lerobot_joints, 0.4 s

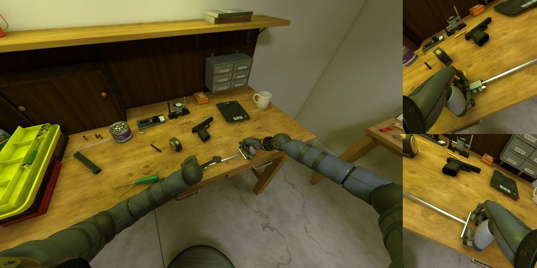R joints 53 47 -73 83 75 -37 11, 589 -194 -4, -10 24 -97, 91 41 1, 11, tips 16 28 106, 17 65 107, 6 44 74, -10 40 66, -21 39 60. L joints 23 17 -55 108 -6 -90 87, 481 39 -6, 10 -21 -97, -89 -45 0, 1, tips 16 -37 104, 18 -59 106, 7 -45 62, -10 -42 56, -22 -41 51. Torso joints 802. Head 3 46. Camera 129 3 614, 69 4 -72, 5 -100 0
{"right_j1.pos": 53.1, "right_j2.pos": 46.8, "right_j3.pos": -73.5, "right_j4.pos": 82.8, "right_j5.pos": 74.9, "right_j6.pos": -36.8, "right_j7.pos": 11.1, "right_grip.pos": 12, "right_thumb_x.pos": 15.7, "right_thumb_y.pos": 28.3, "right_thumb_z.pos": 106.4, "right_index_x.pos": 17.5, "right_index_y.pos": 65.1, "right_index_z.pos": 107.3, "right_middle_x.pos": 6.4, "right_middle_y.pos": 43.6, "right_middle_z.pos": 74.2, "right_ring_x.pos": -9.7, "right_ring_y.pos": 40.4, "right_ring_z.pos": 65.8, "right_little_x.pos": -21.1, "right_little_y.pos": 39.4, "right_little_z.pos": 59.8, "left_j1.pos": 23.1, "left_j2.pos": 17.3, "left_j3.pos": -55.5, "left_j4.pos": 108.3, "left_j5.pos": -6.3, "left_j6.pos": -90.3, "left_j7.pos": 86.6, "left_grip.pos": 1, "left_thumb_x.pos": 15.7, "left_thumb_y.pos": -36.7, "left_thumb_z.pos": 104.4, "left_index_x.pos": 18.3, "left_index_y.pos": -59.5, "left_index_z.pos": 106.4, "left_middle_x.pos": 6.7, "left_middle_y.pos": -45.3, "left_middle_z.pos": 62.5, "left_ring_x.pos": -9.9, "left_ring_y.pos": -42.0, "left_ring_z.pos": 56.1, "left_little_x.pos": -21.7, "left_little_y.pos": -41.4, "left_little_z.pos": 51.0, "t1.pos": 801.7, "pan.pos": 3.1, "tilt.pos": 46.1}

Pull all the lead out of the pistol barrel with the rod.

{"right_j1.pos": 52.7, "right_j2.pos": 43.9, "right_j3.pos": -76.4, "right_j4.pos": 89.1, "right_j5.pos": 63.7, "right_j6.pos": -37.1, "right_j7.pos": 24.3, "right_grip.pos": 13, "right_thumb_x.pos": 25.9, "right_thumb_y.pos": 27.1, "right_thumb_z.pos": 108.4, "right_index_x.pos": 17.0, "right_index_y.pos": 65.2, "right_index_z.pos": 108.2, "right_middle_x.pos": 5.7, "right_middle_y.pos": 43.1, "right_middle_z.pos": 73.8, "right_ring_x.pos": -10.5, "right_ring_y.pos": 40.5, "right_ring_z.pos": 65.5, "right_little_x.pos": -21.7, "right_little_y.pos": 39.5, "right_little_z.pos": 59.4, "left_j1.pos": 23.2, "left_j2.pos": 17.1, "left_j3.pos": -55.6, "left_j4.pos": 108.1, "left_j5.pos": -5.9, "left_j6.pos": -89.7, "left_j7.pos": 86.3, "left_grip.pos": 0, "left_thumb_x.pos": 19.8, "left_thumb_y.pos": -50.1, "left_thumb_z.pos": 97.4, "left_index_x.pos": 21.5, "left_index_y.pos": -45.5, "left_index_z.pos": 99.4, "left_middle_x.pos": 6.8, "left_middle_y.pos": -45.0, "left_middle_z.pos": 62.8, "left_ring_x.pos": -10.4, "left_ring_y.pos": -41.4, "left_ring_z.pos": 56.6, "left_little_x.pos": -21.1, "left_little_y.pos": -41.0, "left_little_z.pos": 51.2, "t1.pos": 801.6, "pan.pos": 3.1, "tilt.pos": 46.1}
